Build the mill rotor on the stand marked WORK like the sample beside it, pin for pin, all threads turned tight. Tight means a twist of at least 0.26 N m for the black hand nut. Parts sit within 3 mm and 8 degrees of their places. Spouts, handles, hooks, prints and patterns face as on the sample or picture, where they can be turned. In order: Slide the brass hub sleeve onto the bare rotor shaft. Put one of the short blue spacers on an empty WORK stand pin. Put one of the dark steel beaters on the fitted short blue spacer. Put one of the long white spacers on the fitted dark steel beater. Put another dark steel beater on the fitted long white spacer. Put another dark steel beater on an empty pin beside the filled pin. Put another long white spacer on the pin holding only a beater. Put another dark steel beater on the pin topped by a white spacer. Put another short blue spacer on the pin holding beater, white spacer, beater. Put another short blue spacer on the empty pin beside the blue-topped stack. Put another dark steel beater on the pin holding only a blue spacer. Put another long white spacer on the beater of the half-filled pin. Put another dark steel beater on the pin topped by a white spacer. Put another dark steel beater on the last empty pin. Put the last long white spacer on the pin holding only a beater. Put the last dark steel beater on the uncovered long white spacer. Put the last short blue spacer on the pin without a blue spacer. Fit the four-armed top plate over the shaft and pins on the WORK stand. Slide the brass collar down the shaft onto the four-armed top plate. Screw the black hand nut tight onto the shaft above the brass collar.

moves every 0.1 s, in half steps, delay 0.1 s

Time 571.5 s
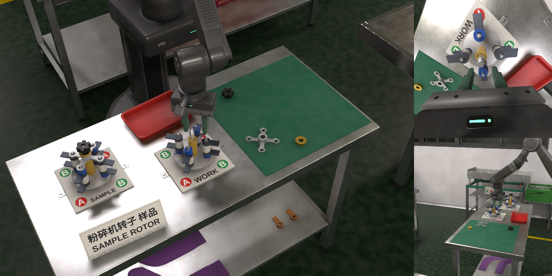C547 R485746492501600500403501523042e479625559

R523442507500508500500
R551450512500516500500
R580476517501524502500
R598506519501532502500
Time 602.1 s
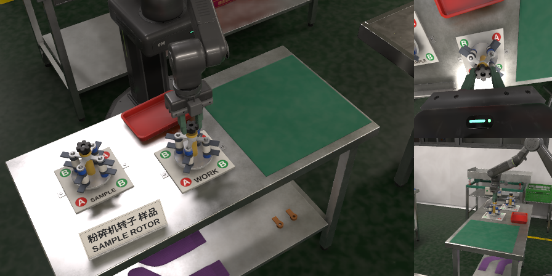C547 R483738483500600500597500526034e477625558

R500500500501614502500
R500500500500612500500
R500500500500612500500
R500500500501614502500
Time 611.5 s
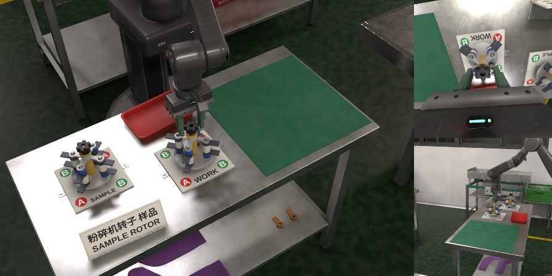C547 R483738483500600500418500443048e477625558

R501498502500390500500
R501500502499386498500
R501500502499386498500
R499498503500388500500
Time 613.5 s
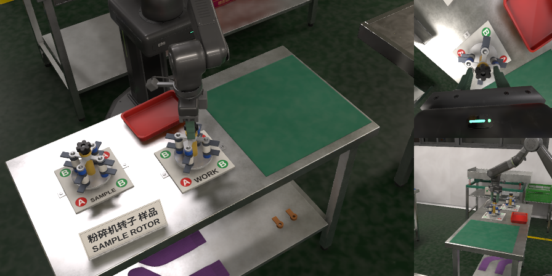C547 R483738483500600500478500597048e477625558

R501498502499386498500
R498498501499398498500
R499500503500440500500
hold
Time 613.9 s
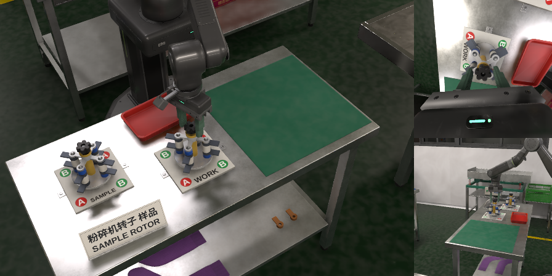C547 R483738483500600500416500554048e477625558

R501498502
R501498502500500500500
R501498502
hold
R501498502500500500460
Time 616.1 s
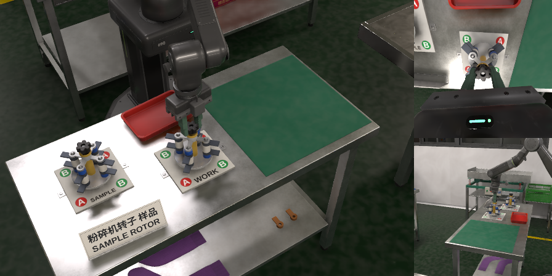C547 R483739483500600500589500546034e477625558

R500498500501614502500
R500498500502612499500
R500498500502612499500
R500498500503614501500
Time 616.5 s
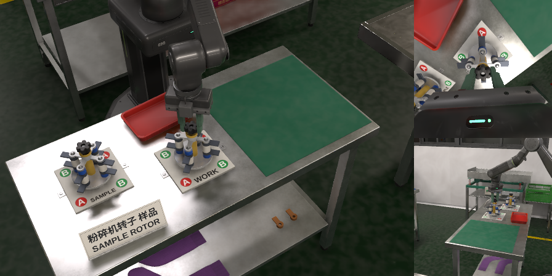C547 R483739483500600500592500462034e477625558

R500498500502614499500
R500498500500614500500
R500498500500612500500
R500498500500612500500
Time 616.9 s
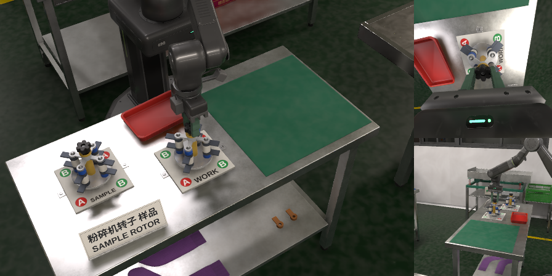C547 R483739483500600500530499405034e477625558

R500498500502614499500
R500498500502614499500
R500498500502614499500
R501498502502614499500
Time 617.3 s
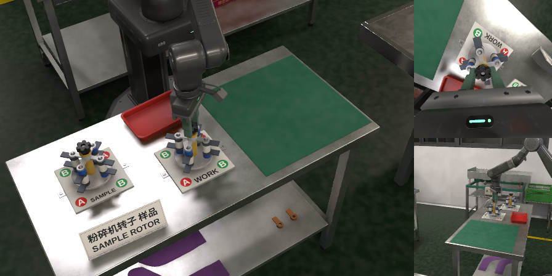C547 R483739483500600499437499422034e477625558

R501498502502602499500
R501498502502560499500
hold
R501498502502502499500
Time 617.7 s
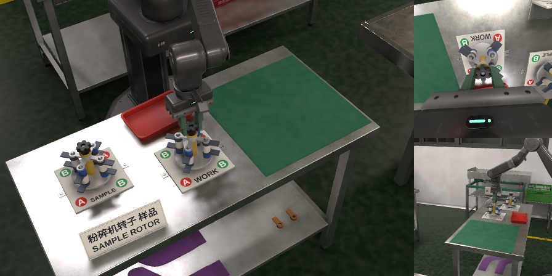C547 R483739483500600499413499451034e477625558

hold
R501498502502500499514
hold
hold
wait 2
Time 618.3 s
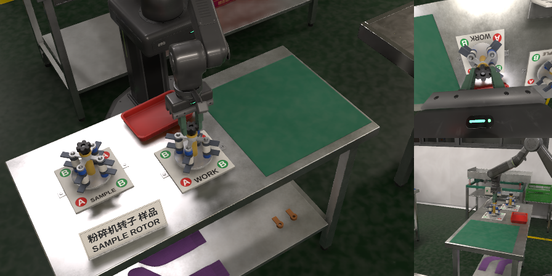C547 R483739483500600499413499451047e477625558

R499498503
R499498503500488500500
R499498503500446500500
R501498502500406500500
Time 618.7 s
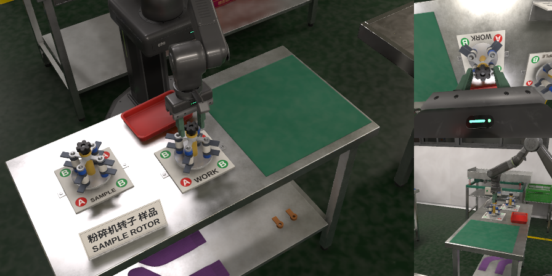C547 R483739483500600500430500429048e477626557

R501498502500390500500
R501498502500386500500
R499498503500386500500
R499498503499388498500
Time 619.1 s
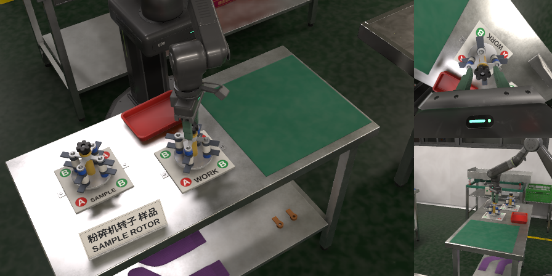C547 R483739483500600500499500400048e477626557

R499498503501388497500
R501498502500386500500
R501500502500386500500
R501498504500386500500
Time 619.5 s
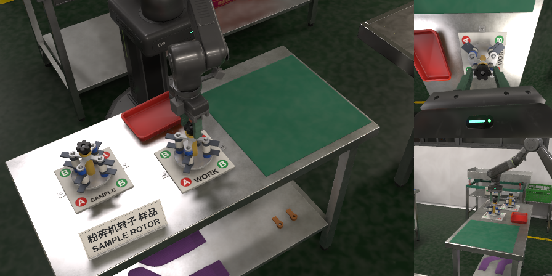C547 R483739483500600500576500435048e477626557

R499498503500388500500
R501498502500388500500
R501500502499386498500
R501498502499386498500
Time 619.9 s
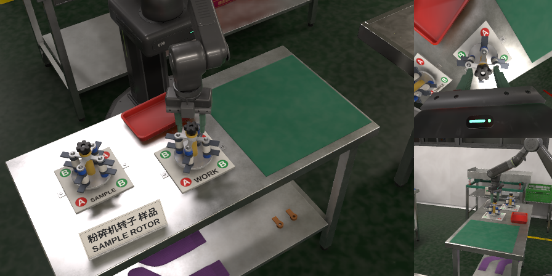C547 R483739483500600500599500516048e477626557

R499498503500386500500
R501498502498386501500
R501498502500388500500
R499498503500388500500
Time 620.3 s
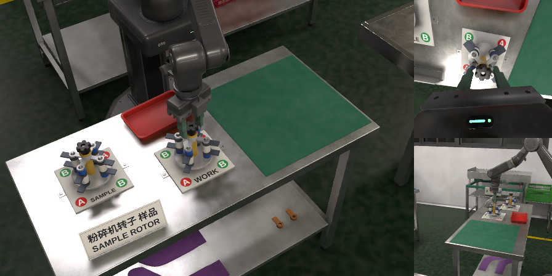C547 R483739483500600500551500586048e477626557

R499498503499386498500
R501498502499386498500
R501498502500388500500
R501498502498388501500
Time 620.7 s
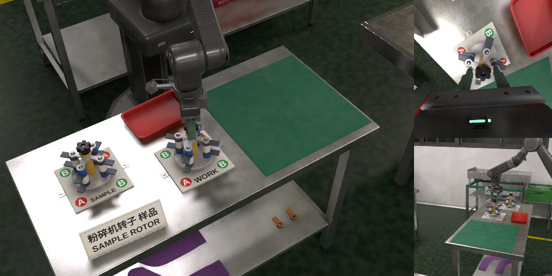C547 R483739483500600500467500595048e477626557

R501498502499386498500
R499498503500398500500
R498500501500440500500
R501498502
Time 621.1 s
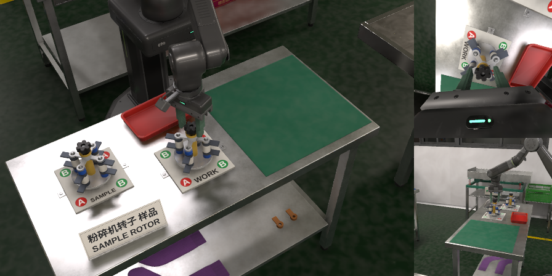C547 R483739483500600500414500552048e477626557

hold
R501498502498500501500
hold
hold
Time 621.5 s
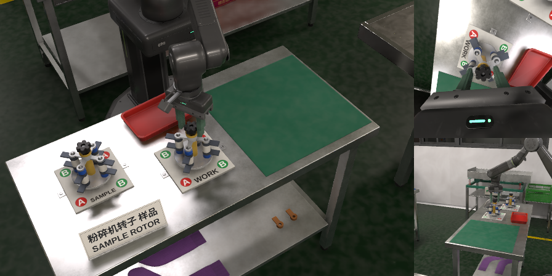C547 R483739483500600500414500551048e477626557

R499498503500500500460
R499498503500500500460
R501498502500500500460
R501498502500500500460
R501498502500500500490
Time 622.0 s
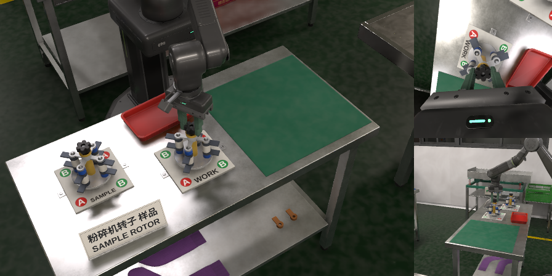C547 R483739483500600500414500551034e477626557

R501498502500500500490
R501498502500510500490
R501498502500550500500
R501498502500588500500
R501498502500602500500
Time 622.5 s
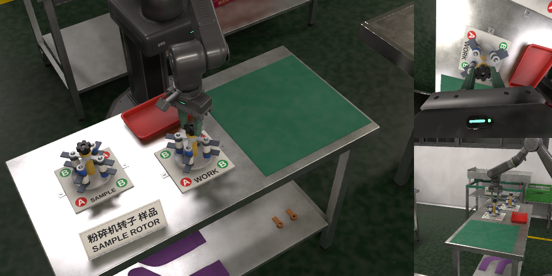C547 R483739483500600500437500578034e477626557

R501498502500604500500
R501498502500604500500
R501498502500604500500
R501498502500604500500
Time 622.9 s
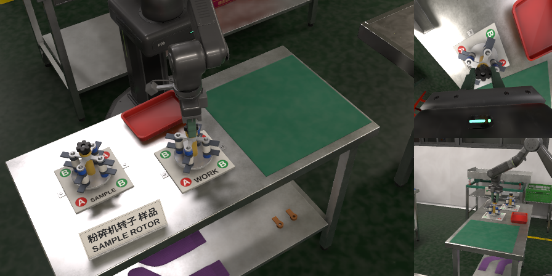C547 R483739483500600500512500599034e477626557

R503498501500604500500
R503498501501604502500
R502498499501604502500
R500498500500606500500
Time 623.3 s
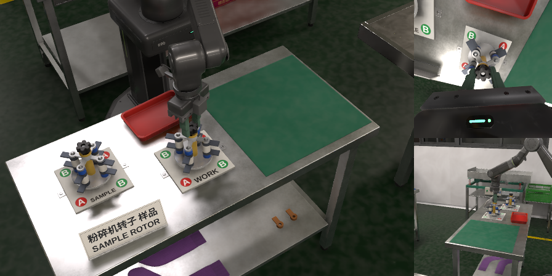C547 R483739483500600500574500568034e477626557

R500498500500606500500
R500498500500604500500
R500498500500604500500
R500498500500604500500
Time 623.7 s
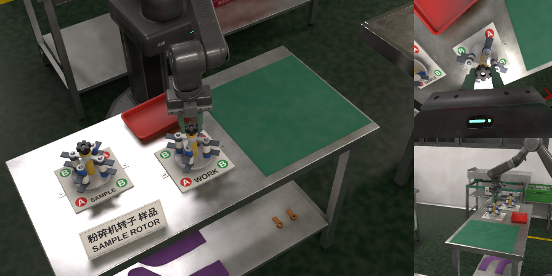C547 R483739483500600500600500494034e477625558

R500498500500604500500
R500498500502604499500
R500498500502604499500
R500498500500606500500
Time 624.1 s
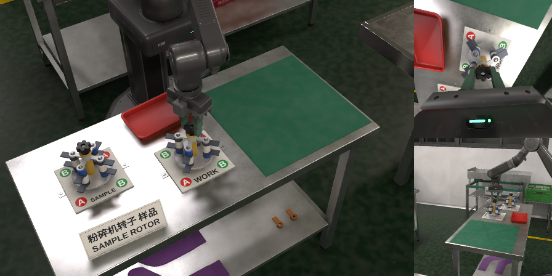C547 R483739483500600500565500424034e477626558

R498498501500606500500
R498498501502604499500
R498498501502604499500
R498498501502604499500
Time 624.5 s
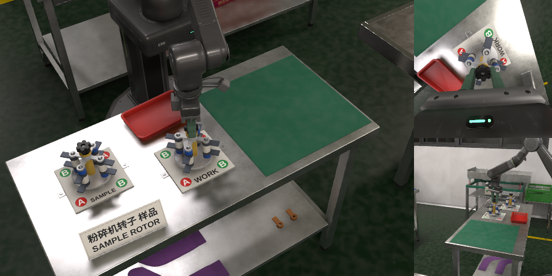C547 R483739483500600499490499401034e477626557

R498498501502604499500
R499498503502604499500
R499498503502594499500
R499498503502556499500
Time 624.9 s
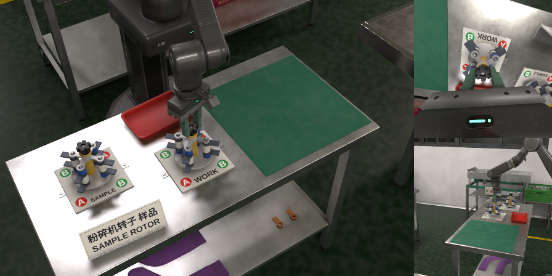C547 R483739483500600499422500438034e477626558

R499498503502518499500
hold
hold
R499498503502500499514
hold
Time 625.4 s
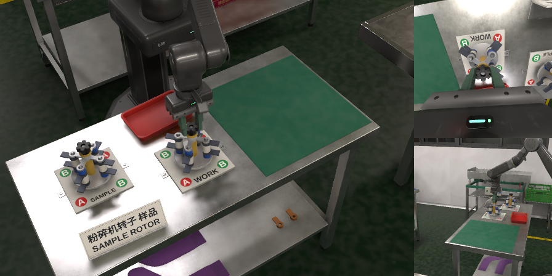C547 R483739483500600499413500451034e477626557

hold
hold
R501498502500490500500
R501498502500448500500
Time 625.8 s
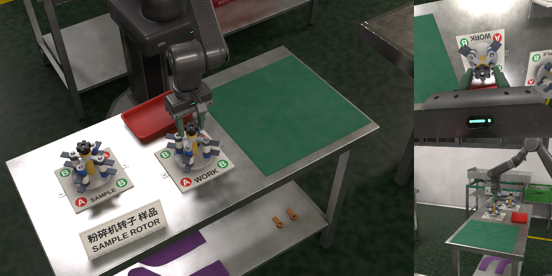C547 R483739483500600500417500444048e477626557

R501498504500408500500
R501500502500394500500
R501498502500392500500
R501498502500392500500
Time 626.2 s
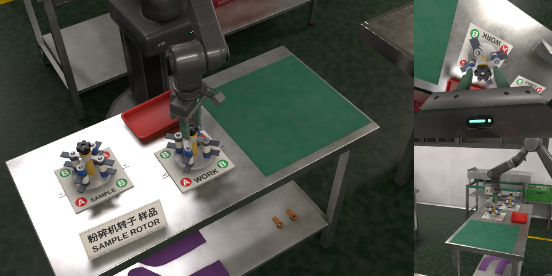C547 R483739483500600500474500404048e477626557

R499498503499392498500
R499498503499392498500
R501498502500392500500
R501498502500390500500
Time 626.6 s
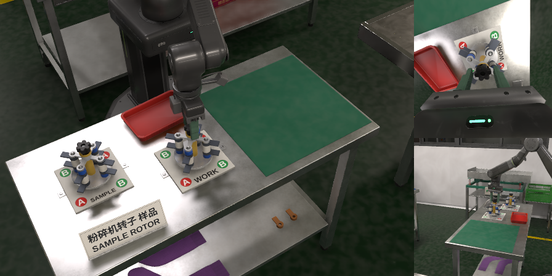C547 R483739483500600500554500416048e477626557

R501498502500390500500
R499498503500392500500
R501498502500392500500
R501498502500392500500
